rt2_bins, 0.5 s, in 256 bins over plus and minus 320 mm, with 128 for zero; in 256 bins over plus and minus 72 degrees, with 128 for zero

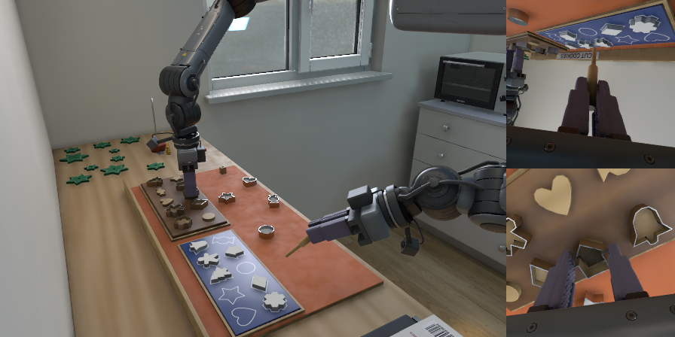R 447 -428 48, 0 0 -100, -34 -94 0, 39. L 375 25 131, 60 -64 -47, 73 69 -1, 11. Base. Camera 744 485 499, -44 -81 -39, -88 48 -3

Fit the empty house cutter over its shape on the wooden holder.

0 128 128 125 128 128 128 177 128 128 128 128 128 128 255 128 128 128
